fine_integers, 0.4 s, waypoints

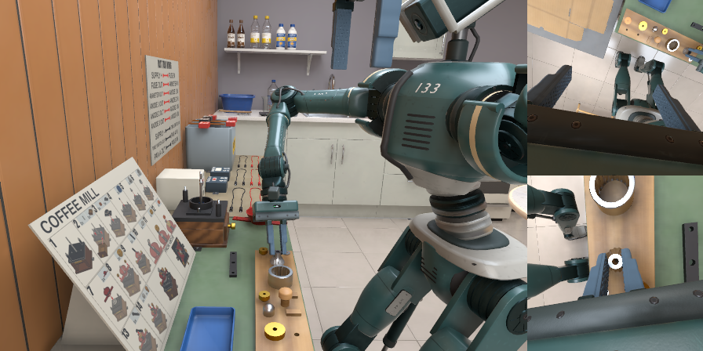R 355 -108 809, -1 45 -89, 100 3 0, 19. L 350 261 1249, 0 0 -100, 0 -100 0, 110. Base. Camera 533 688 1224, -16 -95 -26, -99 16 3
35496,-10788,80898,-19312,-19851,-4655,1855,34982,26118,124852,31412,7,2,11000,0,0,0

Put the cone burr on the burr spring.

36503,-12128,83284,-19627,-19586,-4712,0,34994,26090,124834,31413,8,2,11000,1,1,0
